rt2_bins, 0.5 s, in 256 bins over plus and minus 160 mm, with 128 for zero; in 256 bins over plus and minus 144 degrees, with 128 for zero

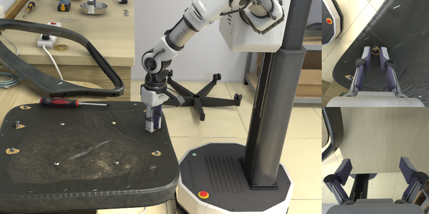R 679 -248 240, 0 0 -100, 0 -100 0, 96. L 436 464 90, 0 1 -100, 73 69 1, 20. Camera 516 1561 767, -8 -87 -49, -100 6 5

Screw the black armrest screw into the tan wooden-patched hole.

0 128 128 128 128 128 128 0 128 128 127 128 128 127 231
